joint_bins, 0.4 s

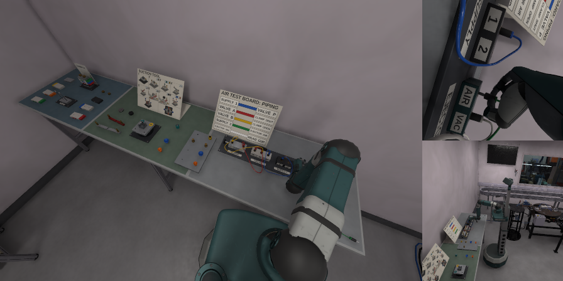R joints 21 80 102 -80 -68, 596 -230 929, 49 -78 -39, 87 46 16, 1, tips 17 34 106, 19 56 108, 6 45 62. Torso joints 858. Base. Head 18 55. Camera 7 195 1800, 55 18 -82, 31 -95 0

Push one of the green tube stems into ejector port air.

128 119 137 128 128 0 129 132 126 129 125 125 128 128 128 128 128 128 128 128 128
